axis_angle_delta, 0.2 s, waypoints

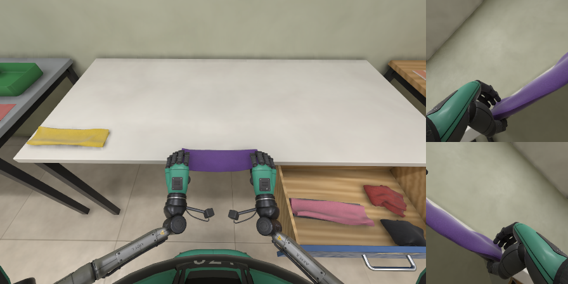R 443 -145 801, 86 0 -51, 51 0 86, 38, tips 15 19 124, 21 72 125, 4 72 125, -12 73 121, -27 76 109. L 448 99 800, 87 1 -50, -50 0 -87, 38, tips 15 -19 125, 21 -72 125, 4 -72 125, -12 -72 122, -27 -73 109. Base. Head 0 49. Camera 104 0 1359, 61 0 -79, 0 -100 0

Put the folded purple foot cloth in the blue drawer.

right position: -0.4 0.0 0.8; rotation: 0.02 1.00 0.02 0.7; gripper: 1.9; thumb: 0.0 0.9 0.0; index: 0.0 -1.1 0.0; middle: 0.0 -1.1 0.0; ring: 0.0 -0.9 0.0; little: 0.0 -1.0 0.0
left position: -0.4 0.0 0.8; gripper: 1.7; thumb: 0.0 -1.1 0.0; index: 0.0 1.1 0.0; middle: 0.0 1.1 0.0; ring: 0.0 1.4 0.0; little: 0.0 1.1 0.0
base: 0.0 0.0 0.0
